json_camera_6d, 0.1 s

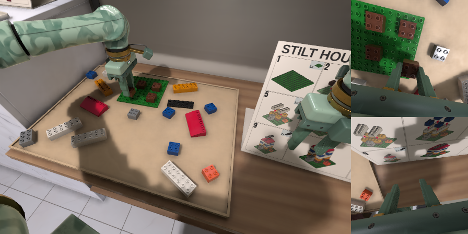R 281 62 363, 0 67 74, 97 17 -16, 43. L -163 -97 592, 0 68 74, -24 72 -66, 30. Base. Head 27 48. Camera 442, 0 -67 -74
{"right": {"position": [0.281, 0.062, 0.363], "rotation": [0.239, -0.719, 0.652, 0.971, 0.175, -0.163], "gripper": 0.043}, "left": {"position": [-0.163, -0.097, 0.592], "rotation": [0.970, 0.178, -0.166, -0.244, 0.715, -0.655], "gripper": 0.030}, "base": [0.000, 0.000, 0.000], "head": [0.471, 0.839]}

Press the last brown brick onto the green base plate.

{"right": {"position": [0.281, 0.062, 0.363], "rotation": [0.239, -0.719, 0.653, 0.971, 0.175, -0.162], "gripper": 0.043}, "left": {"position": [-0.152, -0.099, 0.615], "rotation": [0.972, 0.173, -0.159, -0.235, 0.722, -0.651], "gripper": 0.000}, "base": [0.000, 0.000, 0.000], "head": [0.470, 0.839]}
